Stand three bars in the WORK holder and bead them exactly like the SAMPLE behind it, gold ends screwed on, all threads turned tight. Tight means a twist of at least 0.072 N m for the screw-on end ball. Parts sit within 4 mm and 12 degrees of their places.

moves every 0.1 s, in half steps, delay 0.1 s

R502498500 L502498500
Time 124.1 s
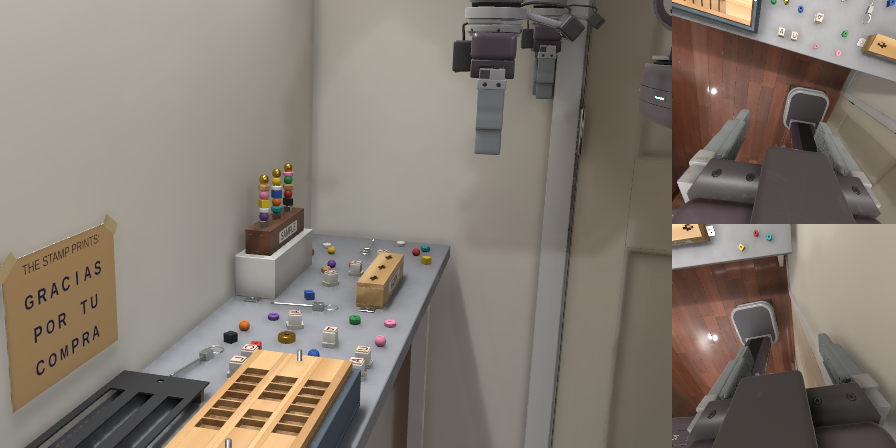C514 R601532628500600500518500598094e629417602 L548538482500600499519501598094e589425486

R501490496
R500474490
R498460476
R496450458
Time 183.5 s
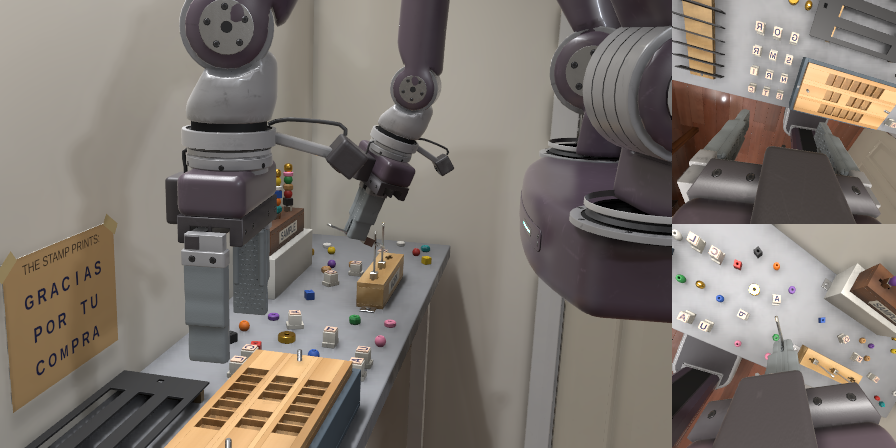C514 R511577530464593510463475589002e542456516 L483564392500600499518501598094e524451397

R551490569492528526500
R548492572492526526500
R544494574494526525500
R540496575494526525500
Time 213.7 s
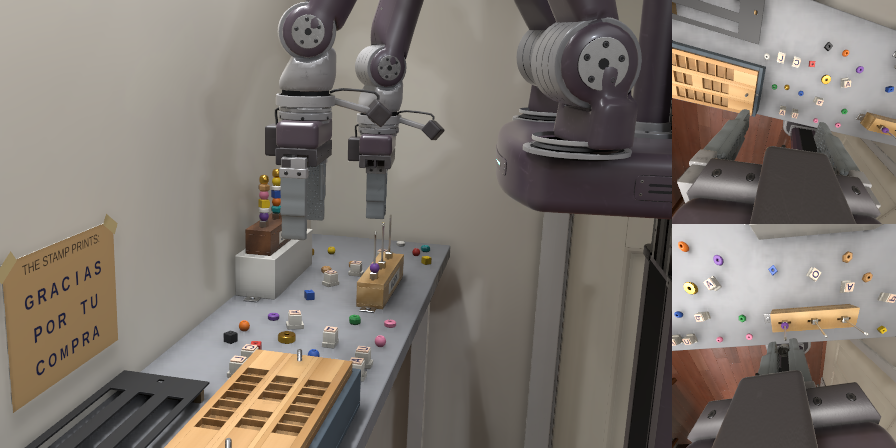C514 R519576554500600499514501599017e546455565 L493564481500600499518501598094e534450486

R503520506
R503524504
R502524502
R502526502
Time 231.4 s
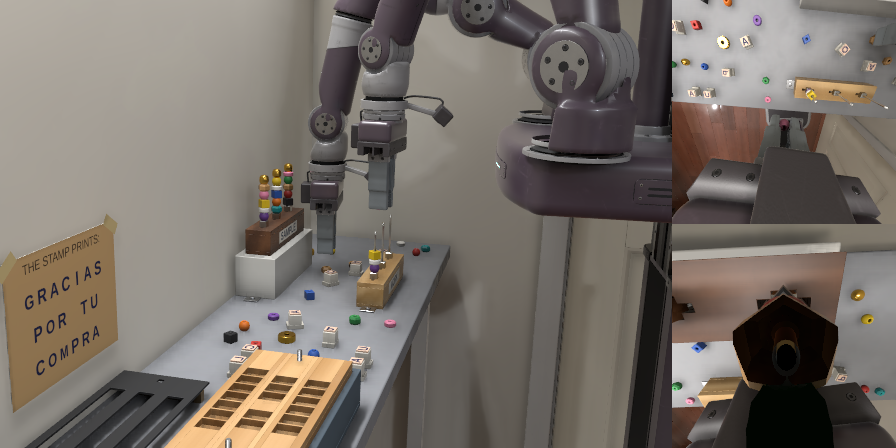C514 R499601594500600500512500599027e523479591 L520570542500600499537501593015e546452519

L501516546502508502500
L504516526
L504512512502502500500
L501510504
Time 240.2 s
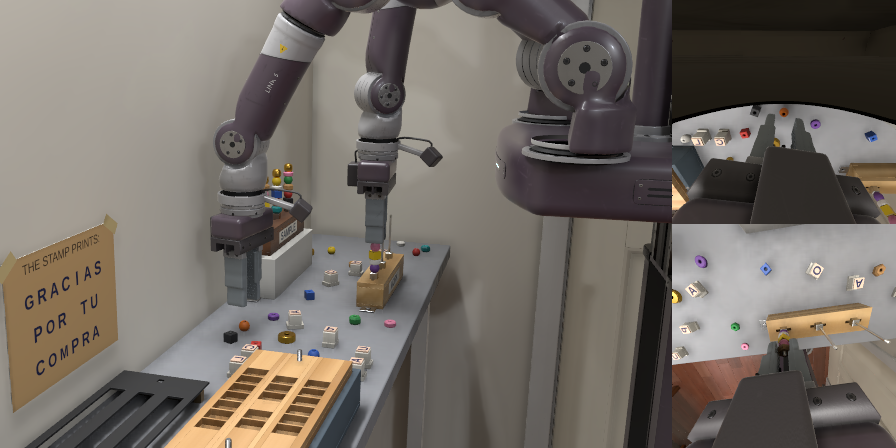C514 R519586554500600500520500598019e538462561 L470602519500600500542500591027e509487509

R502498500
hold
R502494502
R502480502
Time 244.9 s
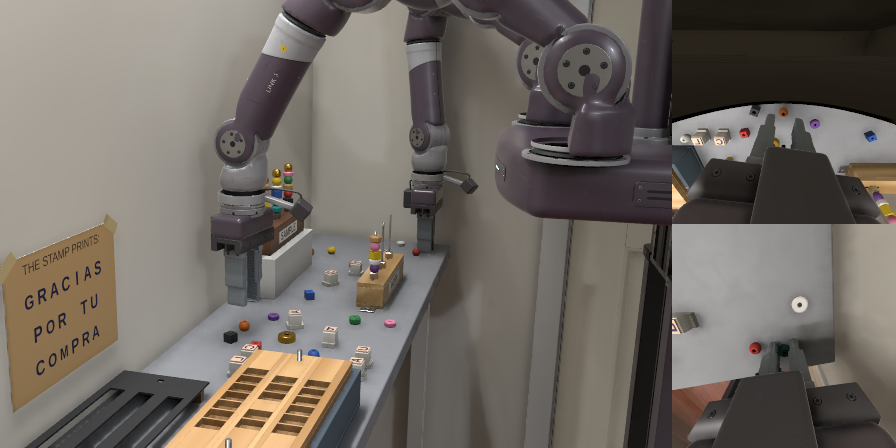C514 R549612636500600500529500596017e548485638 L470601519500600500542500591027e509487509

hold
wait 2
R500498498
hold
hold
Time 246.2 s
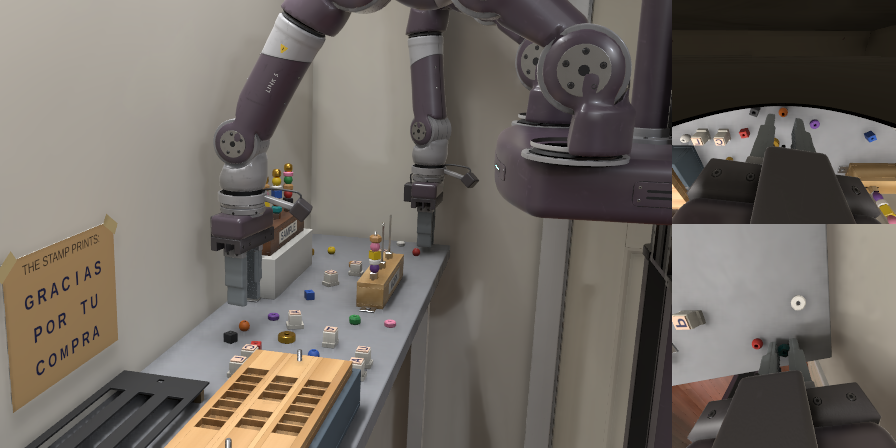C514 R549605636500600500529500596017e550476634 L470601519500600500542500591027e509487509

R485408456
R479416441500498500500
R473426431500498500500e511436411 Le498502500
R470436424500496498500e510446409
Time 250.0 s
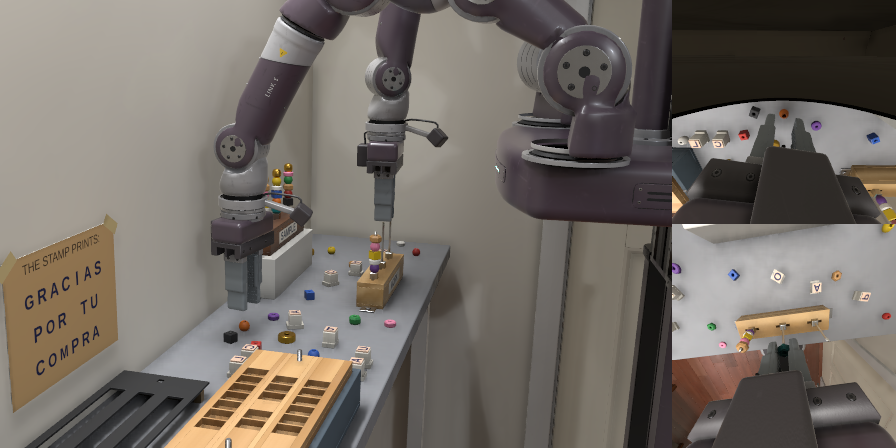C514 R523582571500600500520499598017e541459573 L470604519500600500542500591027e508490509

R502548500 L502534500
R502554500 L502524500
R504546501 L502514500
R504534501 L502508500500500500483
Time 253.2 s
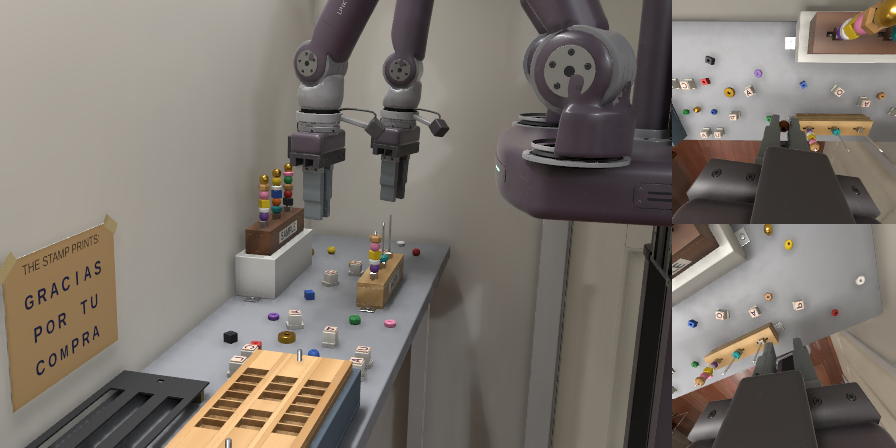C514 R529579605495600502553501585027e549454596 L497574545499600500542501591015e532463520

R519518610507532505500 L580484571
R519524608507532503500 L578490571
R518528606507532503500 L575496567
R518538602507530503500 L563504555
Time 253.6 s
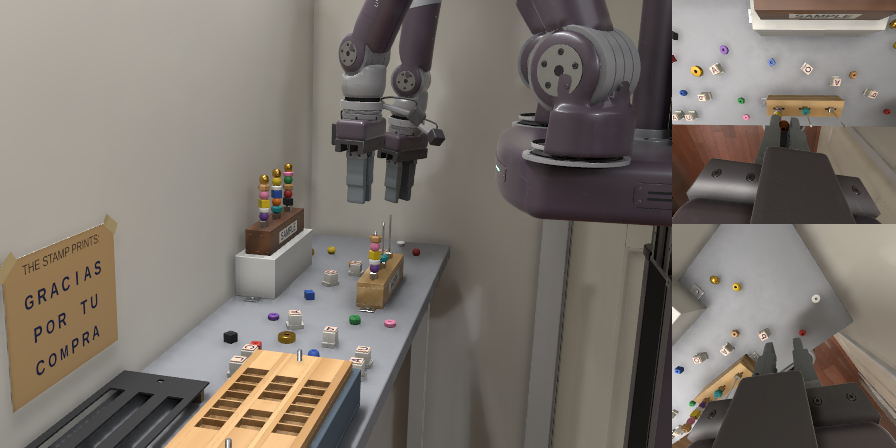C514 R534585631493599507574501568027e553461615 L516572563499600500542501591015e545460530

R516548593507526503500 L547510539
R513552569505520503500 L530510524
R509550545504514501500 L516510512
R504536524504508501500 L509510505
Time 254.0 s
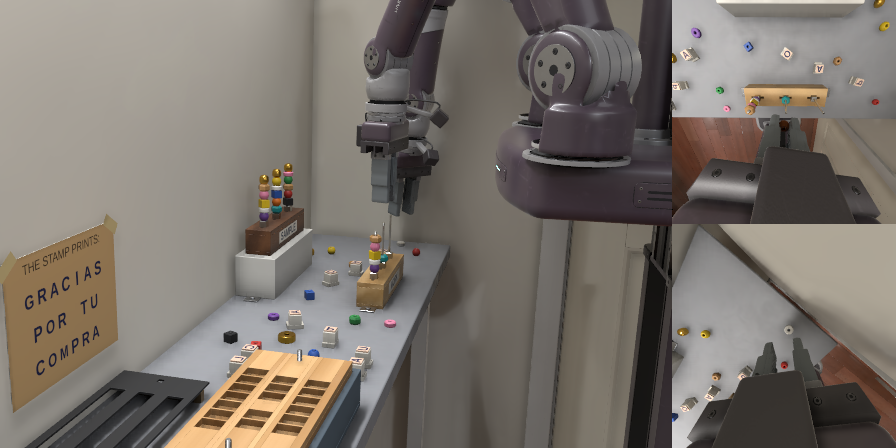C514 R537596646492599510583501556027e555471624 L522574569499600500542500591015e547461534

R501520508 L504508499
R500510502 L504506497500500500500
R500506500 L502504498
L502502498
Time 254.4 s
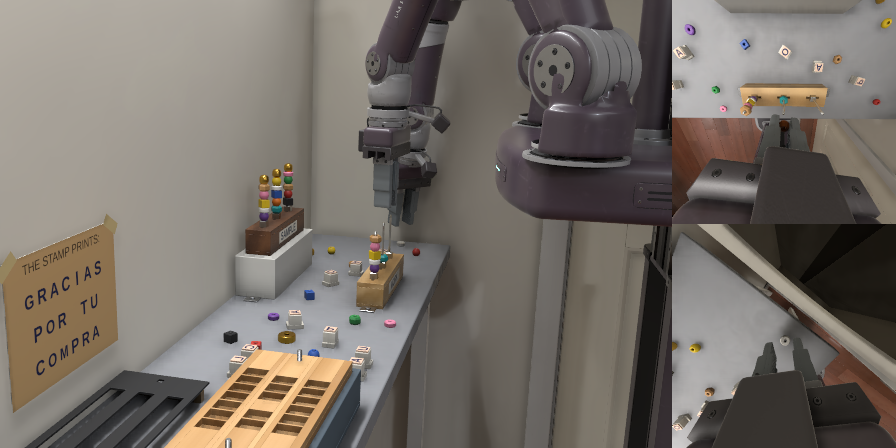C514 R537601648492599512584500554027e556478625 L523576570500600500542500591015e547463535

L502502498
R502498498
hold
hold
hold
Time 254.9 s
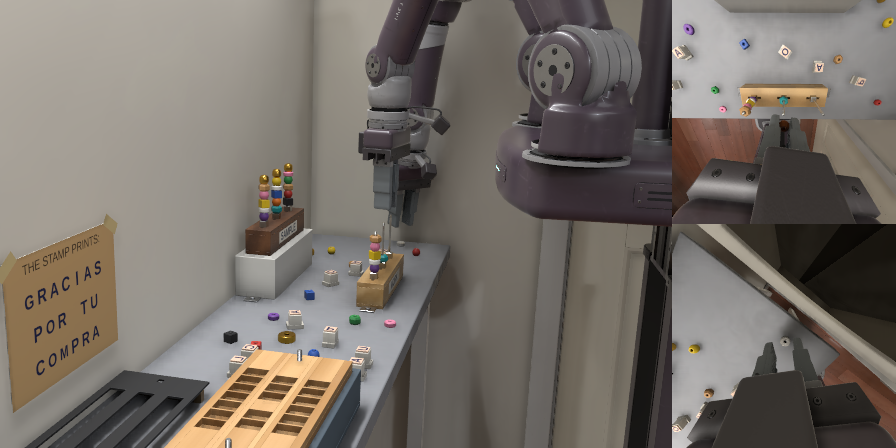C514 R537601648492599512584500554027e556478625 L523576570500600500542500591015e547463535

hold
L499498496
R501498496
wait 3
L502510498
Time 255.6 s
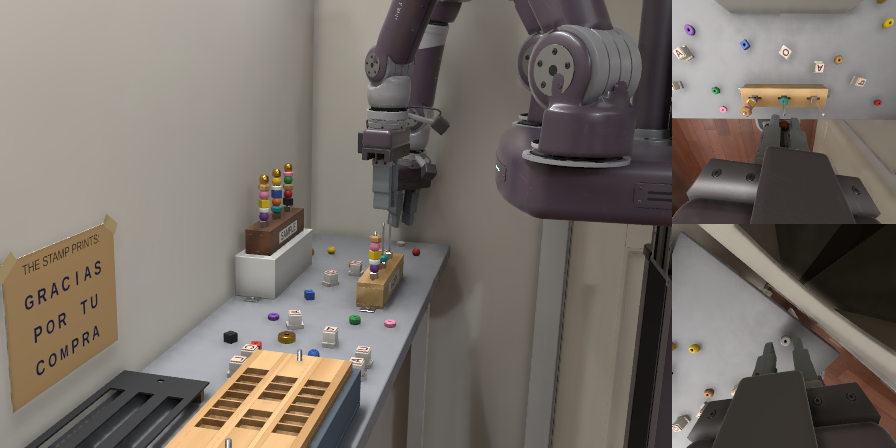C514 R537601648492599512584500554027e556478625 L523576570500600500542500591015e547463535

L502520498
L500524500
L500524500
L502528498
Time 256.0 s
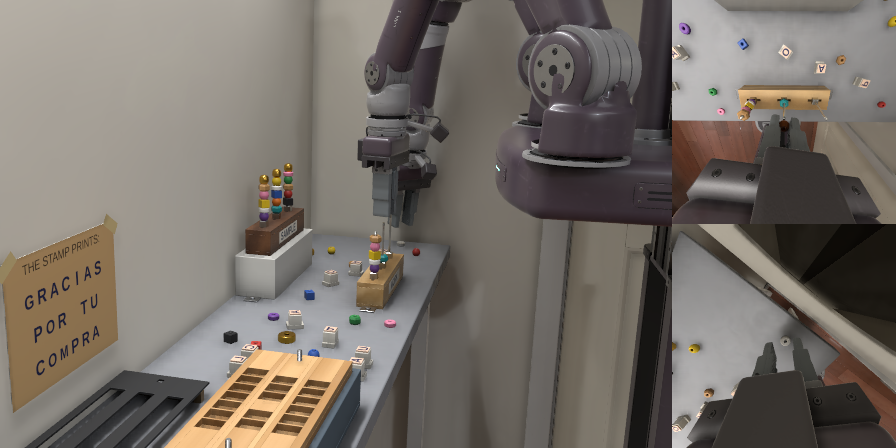C514 R537601648492599512584500554027e556478625 L523581570500600500542500591015e545466538

L501532496
L501540496
L502548498
L502542498
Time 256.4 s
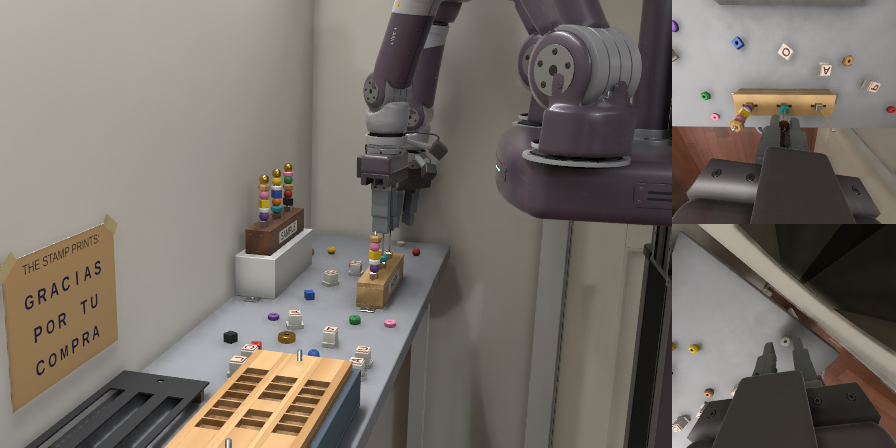C514 R537601648492599512584500554027e556478625 L523588570500600500542500591015e544471540

L502530498
L500518498
L502512498
hold
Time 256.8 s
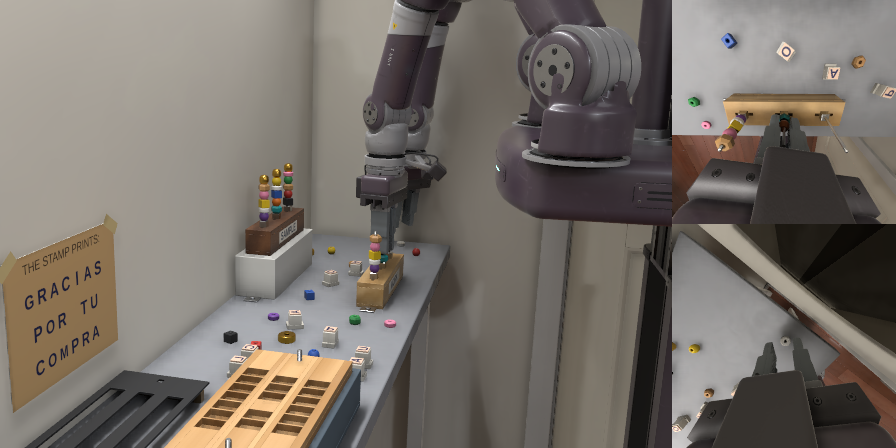C514 R537601648492599512584500554027e556478625 L523595570500600500542500591015e542476543

hold
hold
L502498498500500500511
hold
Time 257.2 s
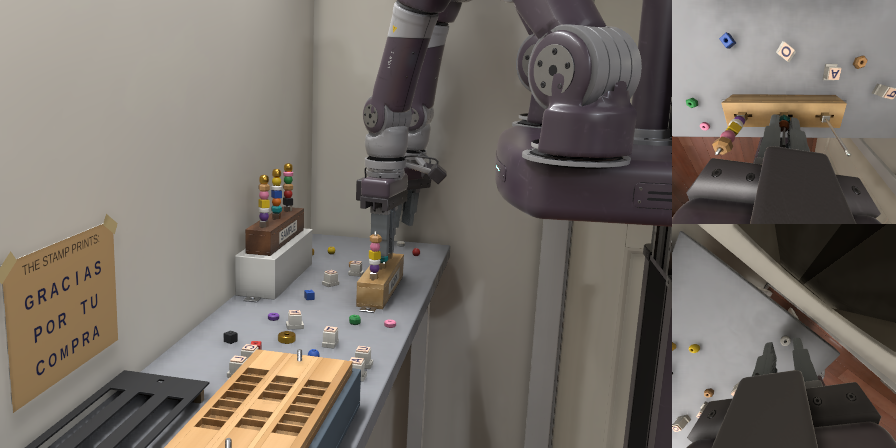C514 R537601648492599512584500554027e556478625 L523596570500600500542500591015e542477543

hold
hold
L500488498
L502470498
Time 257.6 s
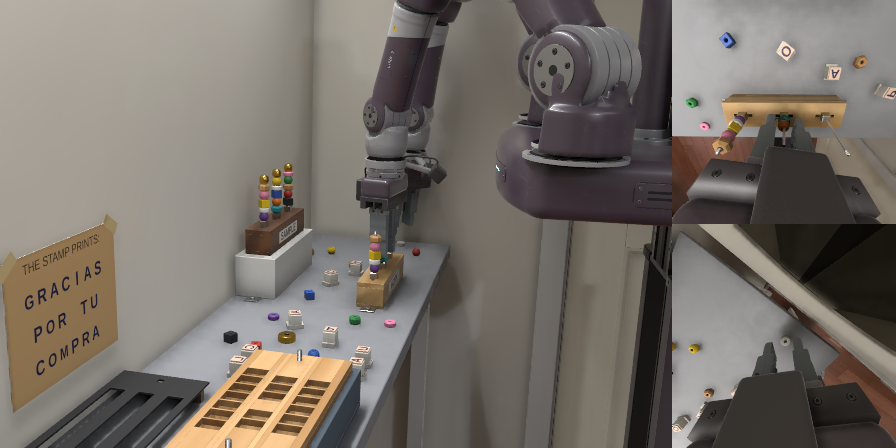C514 R537601648492599512584500554027e556478625 L523596570500600500542500591026e542477543

L502448498
L502428498
L495428495500506500500
L482446489500516500500
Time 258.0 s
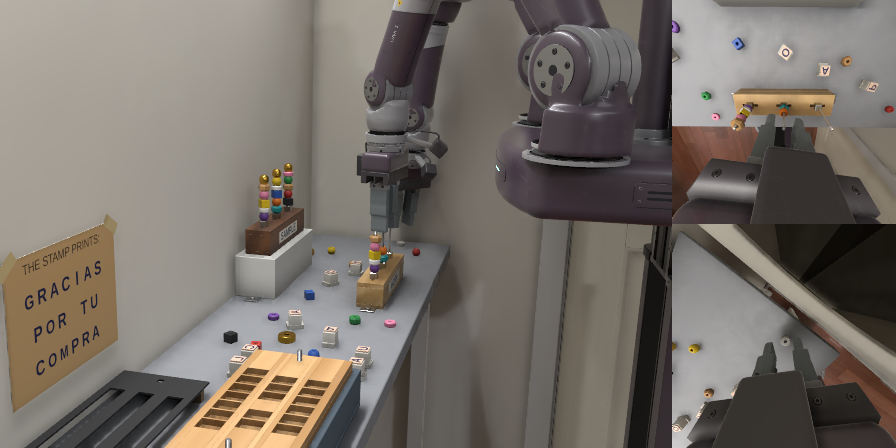C514 R537601648492599512584500554027e556478625 L523583570499600500543500590026e544469539

L467470483500526500500
R500498498 L458488480500532500500
L456498478498534500500
L454504479498534500500
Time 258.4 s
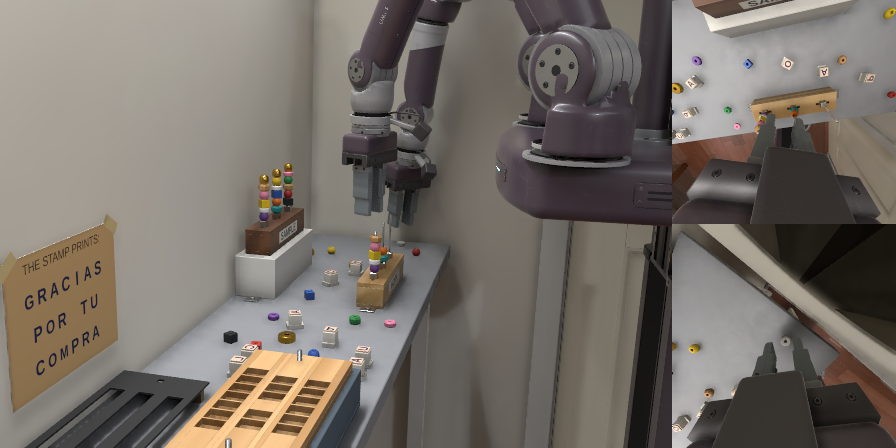C514 R537601648492599512584500554027e556478625 L514578566500600500563500578026e541465534

L454510479500536500500
L456516476500536502500
L456524476500536502500
L456530478500534502500
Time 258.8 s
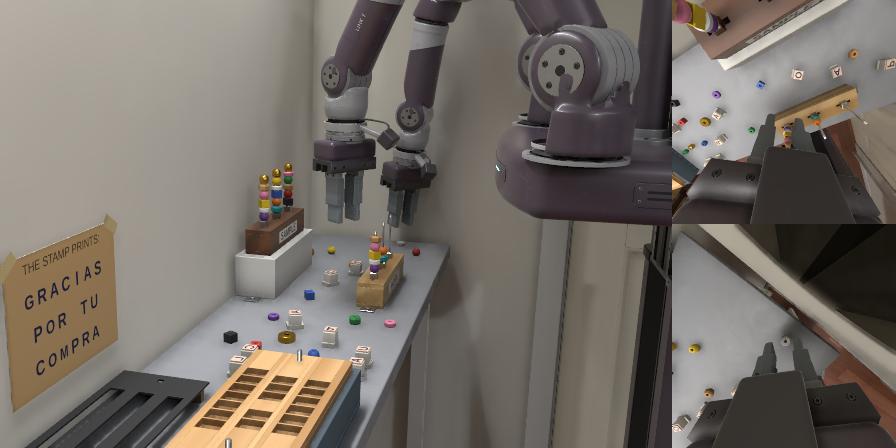C514 R537601648492599512584500554027e556478625 L505581562500600500580500560026e536468532

L456542478500534502500
L456556478500534502500
L465560481500528500500
L478556487500518502500
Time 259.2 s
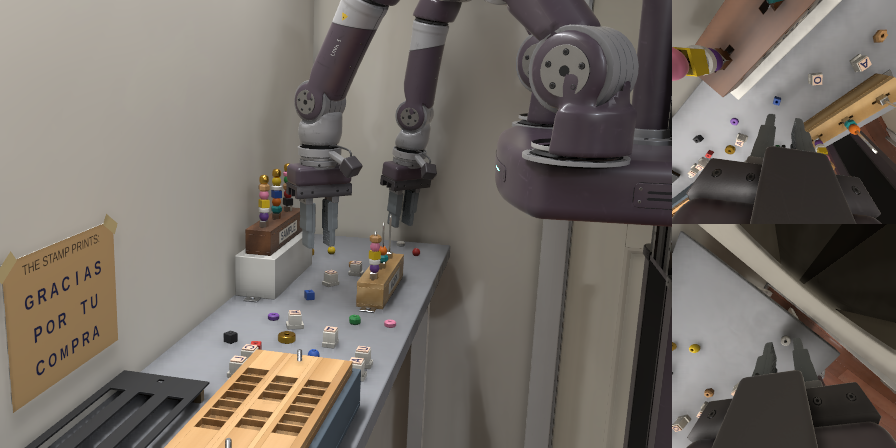C514 R537601648492599512584500554027e556478625 L495592557500600500593500538026e528476532

L489546494500510502500
L497528496
L502514498
L502508498
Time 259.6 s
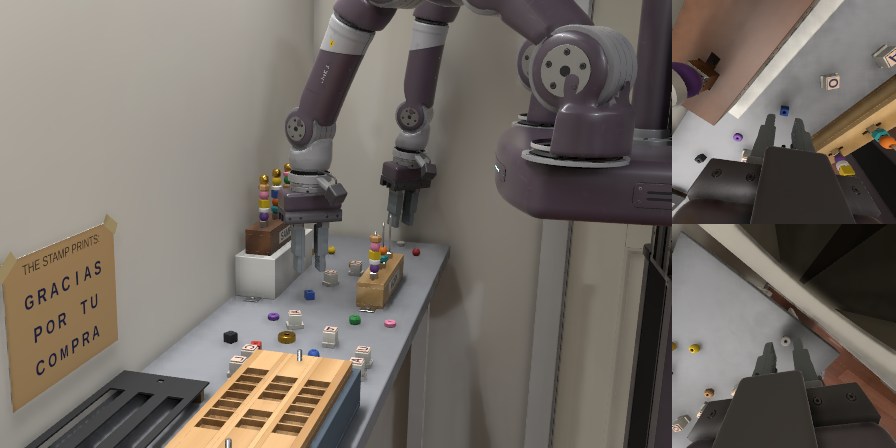C514 R537601648492599512584500554027e556478625 L492601556500600500595500531026e523485533

L502504498
hold
hold
L502508500
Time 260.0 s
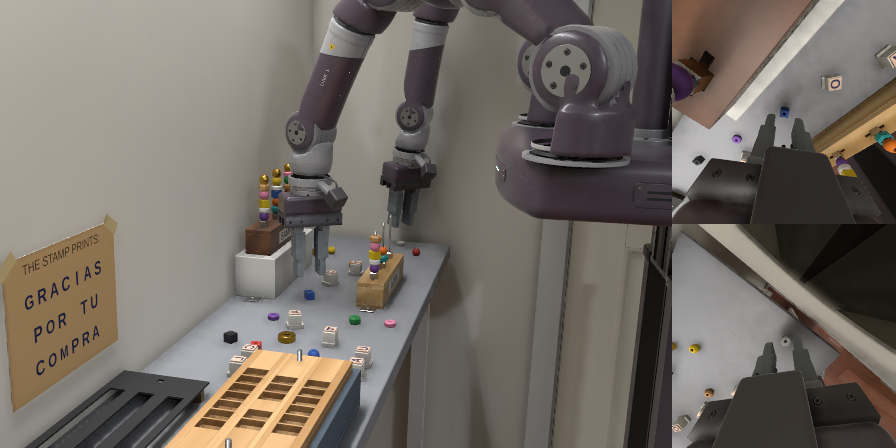C514 R537601648492599512584500554027e556478625 L492602556500600500595500531026e523486533

L502518500502502500500
L502528498
L501536496
L502534498
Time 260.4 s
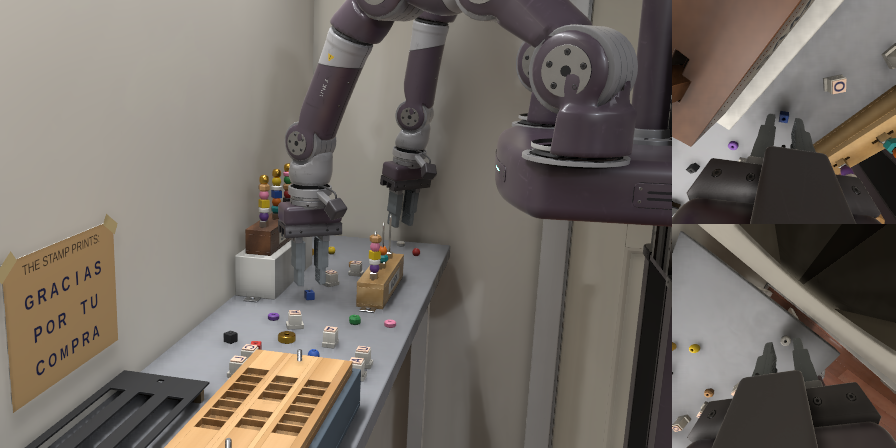C514 R537601648492599512584500554027e556478625 L492607556500600500595500531026e522489534

L502526498
L502514498
L502506498
L502504498
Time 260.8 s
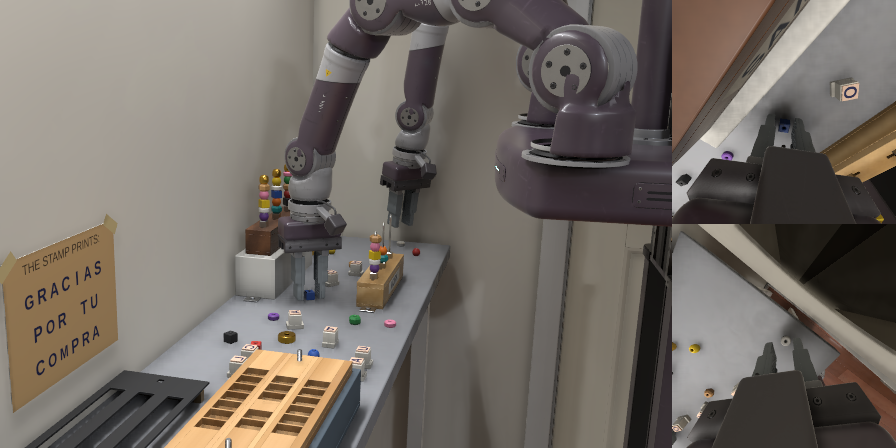C514 R537601648492599512584500554027e556478625 L492612556500600500595500531026e520494535

hold
hold
L502496498500500500484
hold
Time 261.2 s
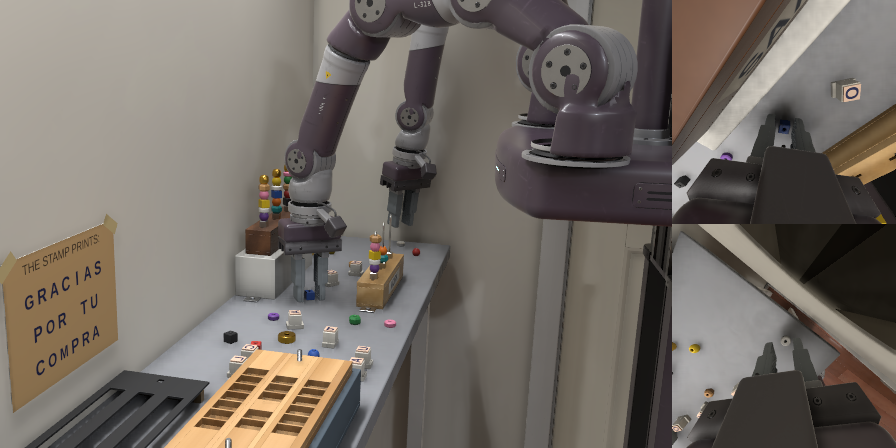C514 R537601648492599512584500554027e556478625 L493613556500600500595500531025e520495535

hold
hold
L500500498500500502496
hold
hold
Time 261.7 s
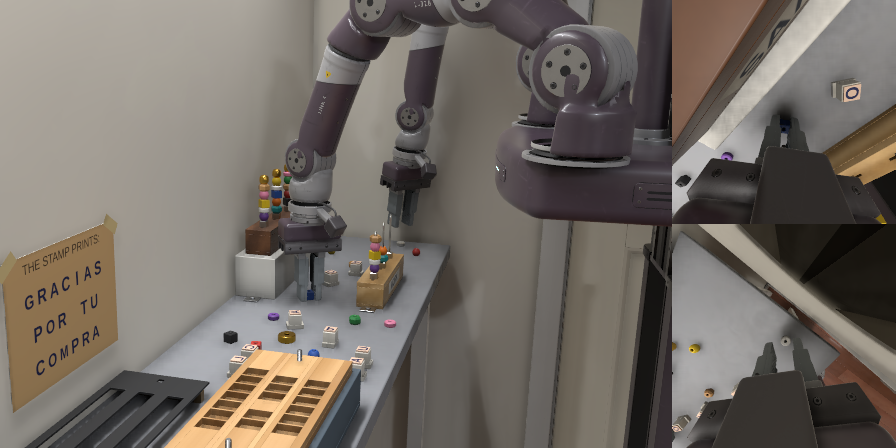C514 R537601648492599512584500554027e556478625 L492612556500600500595500531014e520495535

L504478499
L504452499
L508424501
L517404503500496498500
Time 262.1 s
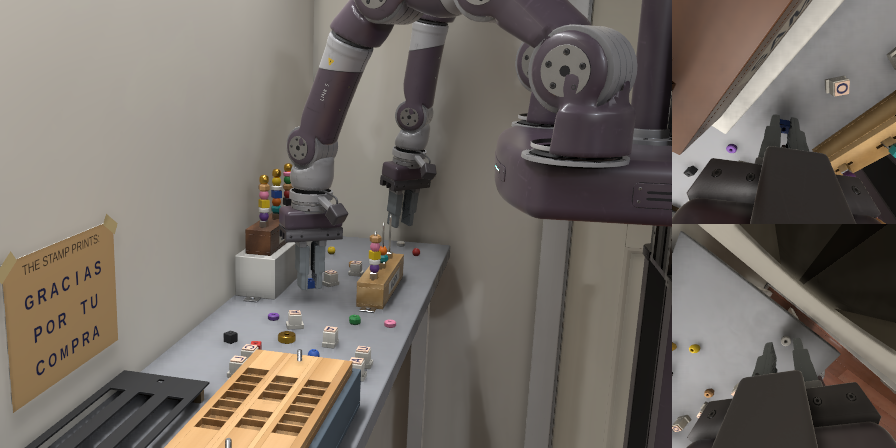C514 R537601648492599512584500554027e556478625 L493603556499600501595501531014e523486533

L528396510500494498500
L539398516500490498500
L554408522500486498500
L569420528500484498500
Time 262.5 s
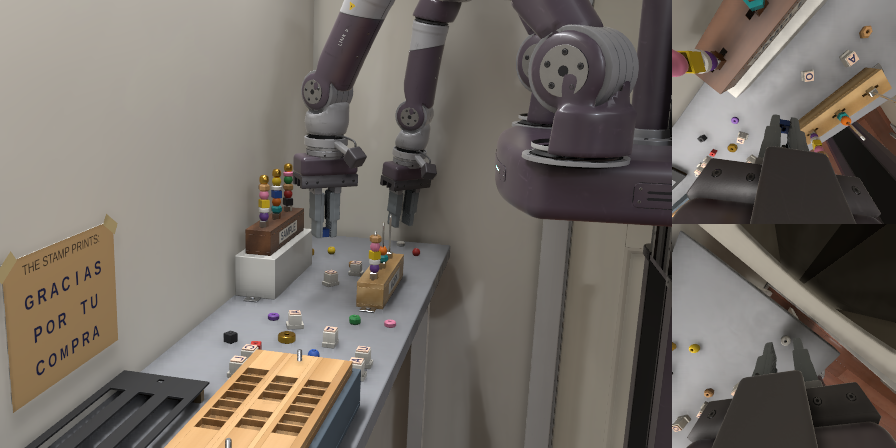C514 R537601648492599512584500554027e556478625 L499584559499600501593501537014e530473531

L580440532500480498500
L586458535500478498500
L575480529500482498500
L556500522500486498500
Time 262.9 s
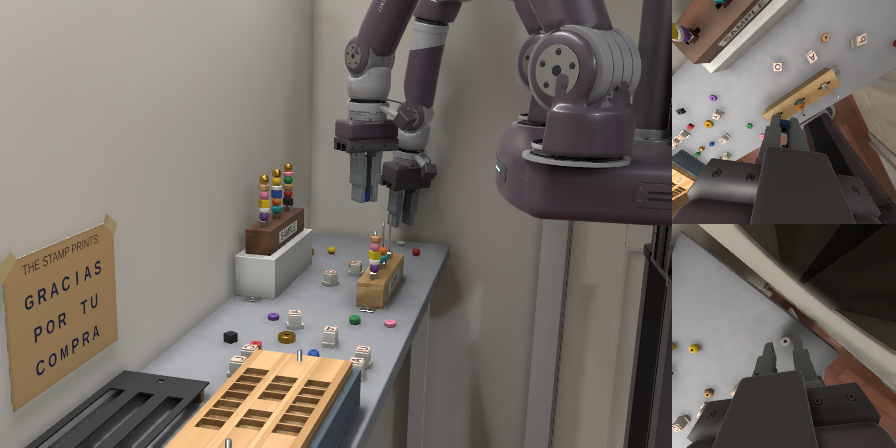C514 R537601648492599512584500554027e556478625 L516572567499600500587501550014e543462532

L534510513500490498500
L519512507
L509510503
L504508499
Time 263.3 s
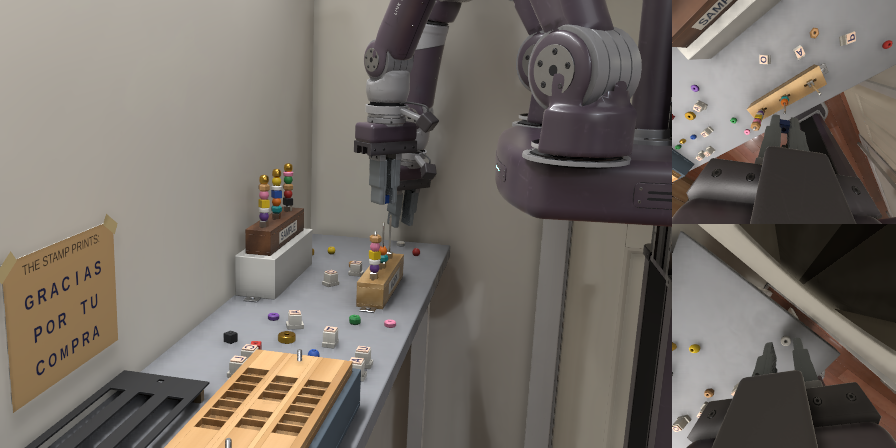C514 R537601648492599512584500554027e556478625 L523574570500600500584501555014e547462534

L502508498
L502506498
hold
L502500498
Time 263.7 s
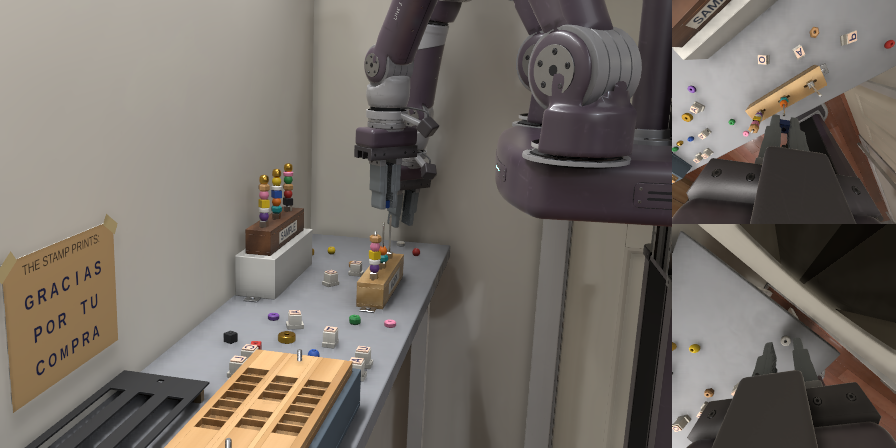C514 R537601648492599512584500554027e556478625 L523576570500600500584500555014e547463535

hold
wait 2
L501510496
R502500498 L503524495
R502514498 L501528496
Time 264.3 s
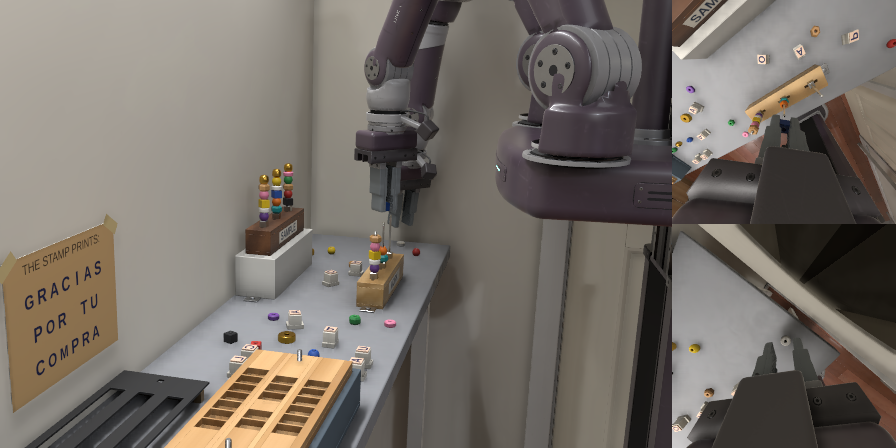C514 R537601648492599512584500554027e556478625 L523579570500600500584500555014e546465536

R504528499 L502528498
R502536500500502500500 L502532498
R502538498 L502538498
R502528498 L502538498
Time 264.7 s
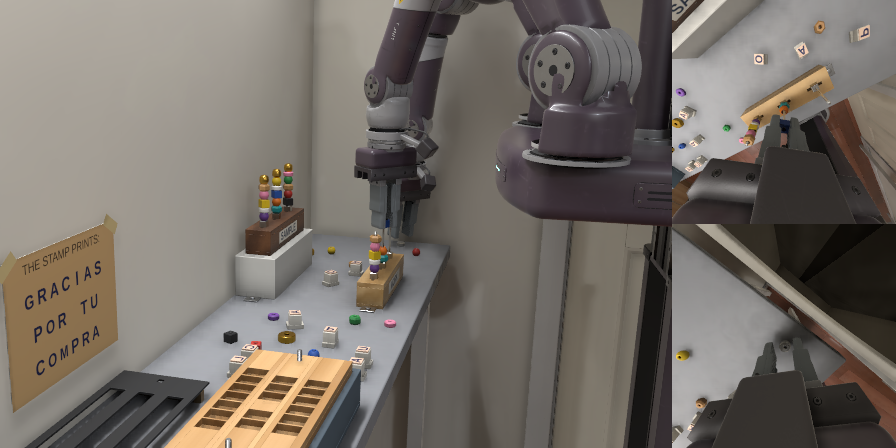C514 R537608648493599512584500554027e556484625 L523585569500600500584500555014e545468539

R502514498500500500487 L502536498
R502504498 L502524498
L502512498
hold
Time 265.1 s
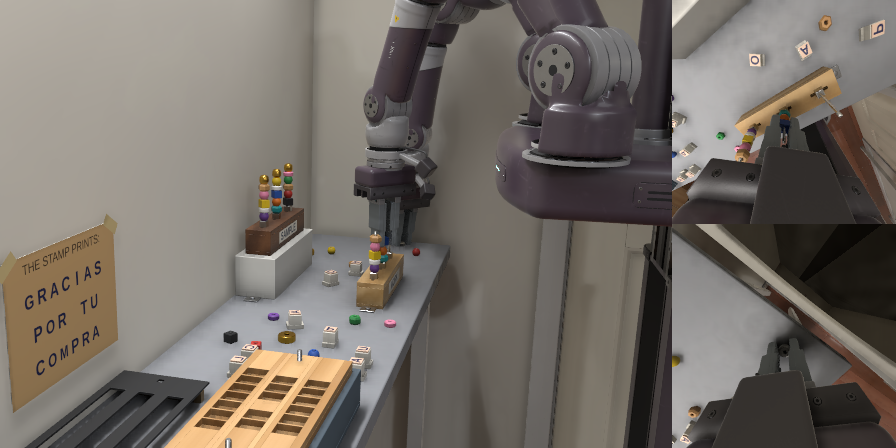C514 R537611648493599511585500553017e555488626 L523592569500600500584500555014e543474541

R500500500502498500496 L500500498
hold
R502500498500500500500
hold
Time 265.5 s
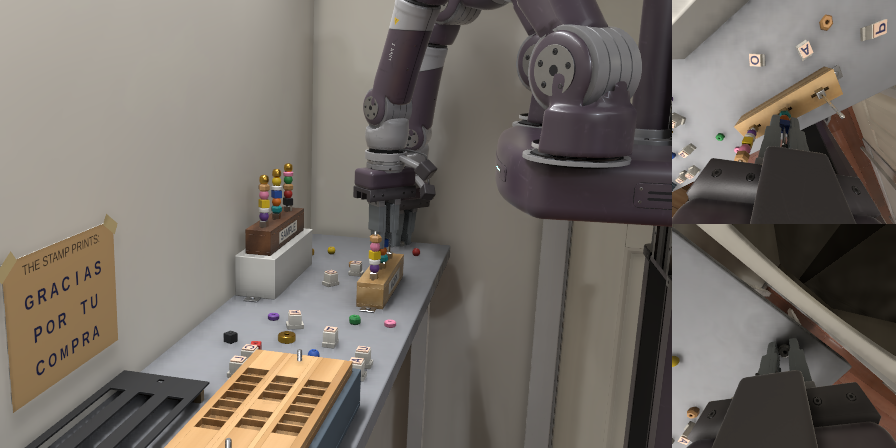C514 R537611648493599512584500554017e556488625 L523593569500600500584500555014e542474542

hold
R502478498 L502498498500498500513
R501454494 L502496498
R499426482 L502478498
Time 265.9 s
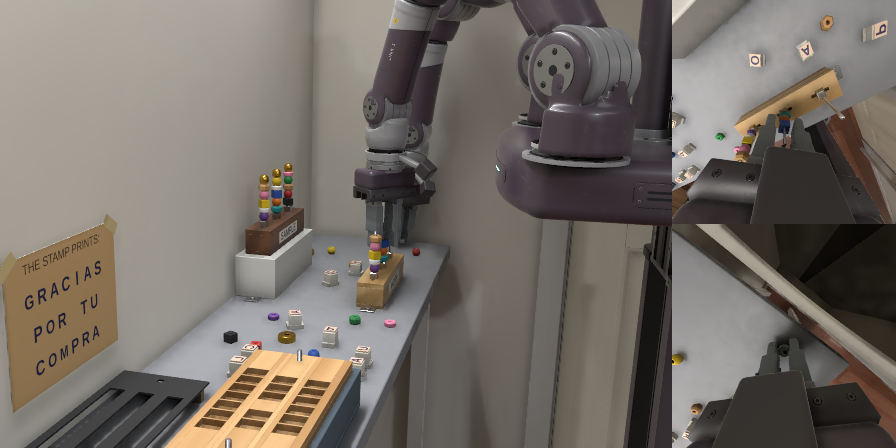C514 R537606648493599512584500554017e556483624 L523593569500600500583500555027e542474542

R497408466 L504456497
R491406445 L501444496
R489416429498500498500e500422445 L496442490e506482489
R487430415 L475454469500496500500
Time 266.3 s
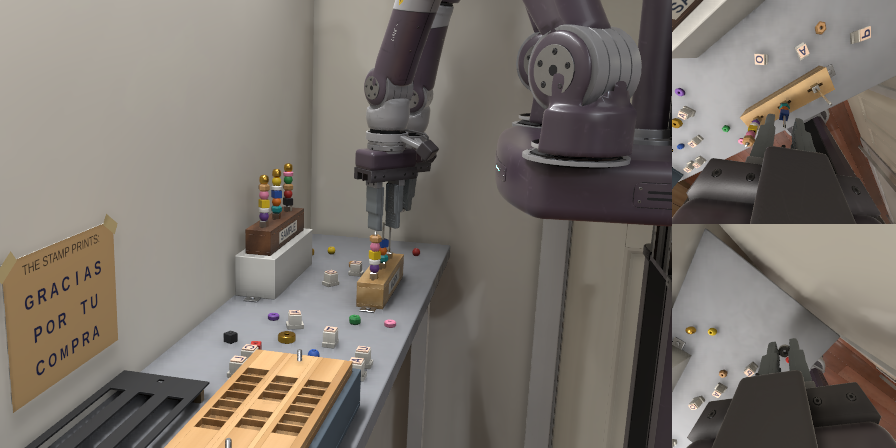C514 R535589640493599512584500554017e558470617 L523583569500600500583500555027e545469539

R485442405498500498500 L451470447502492500500
R484452399498500498500 L436486429500488500500
R484460395 L429496420500486500500
R483468393 L427502418500486500500
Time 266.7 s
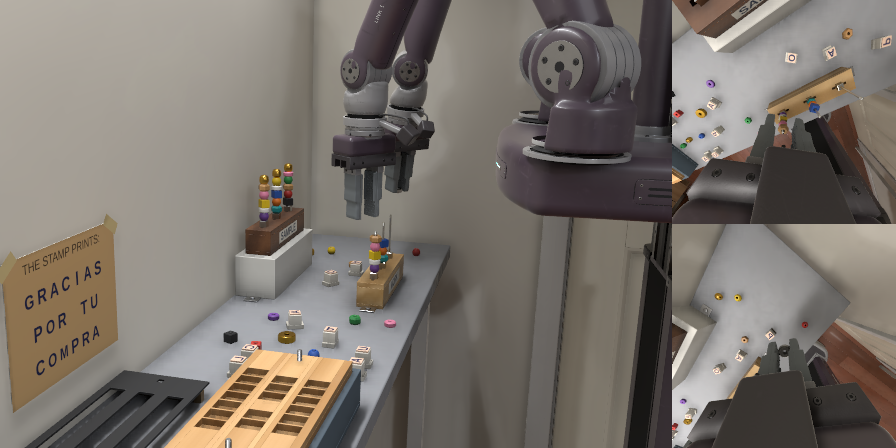C514 R532577620494599512584499554017e561458601 L512578557500600501579500561027e541463530

R481472392 L427506418498488502500
R481480390 L427508418498488502500
R483486389 L427512418498486502500
R483492389498500500500 L427518420498486502500
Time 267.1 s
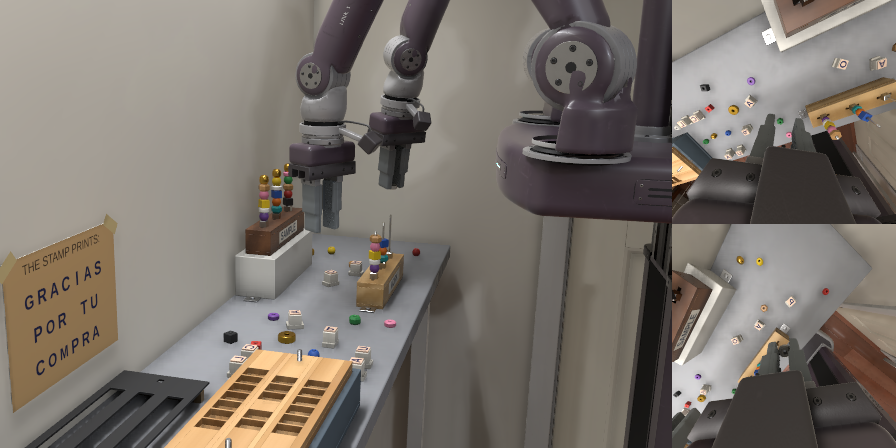C514 R527572596494599512584499554017e564454587 L495580539500600501573499568027e531465520

R483496393 L429522420500486502500
R486502411498500502500 L431528420500488500500
R490508433 L431534422498488500500
R495512456 L432542428498488502500
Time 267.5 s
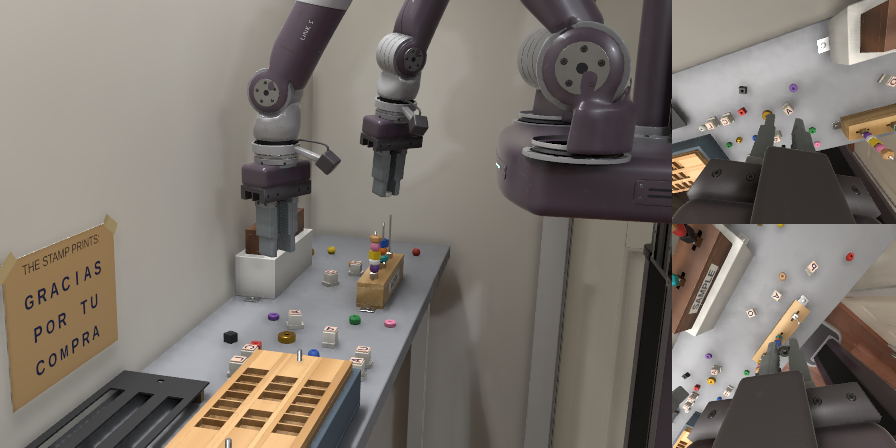C514 R523572574493599513584499554017e563456575 L478586519501600501565499576027e517473508

R498510476 L439550435498488502500
R500510488 L456554450498490502500
R501508496 L470552466
R502506500 L485540482498498502500
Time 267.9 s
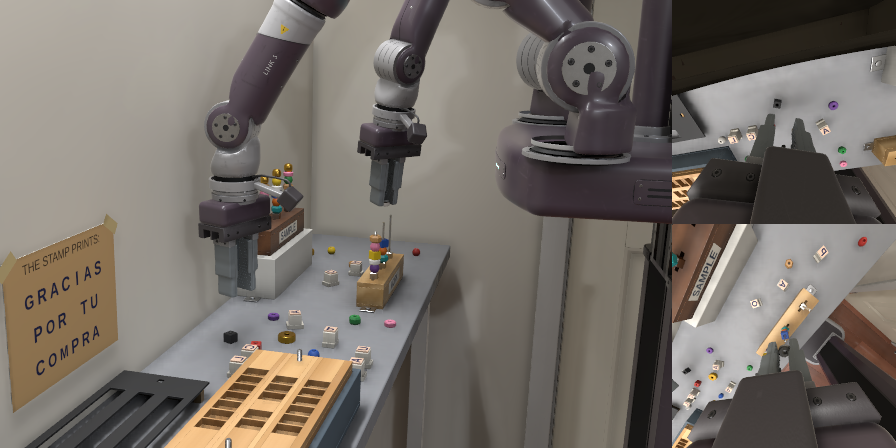C514 R523574571493599512584500554017e561457574 L468596509501600501560499580027e510482502

R502504502 L495524495
R502504502 L500514500
L502508500
R502500500
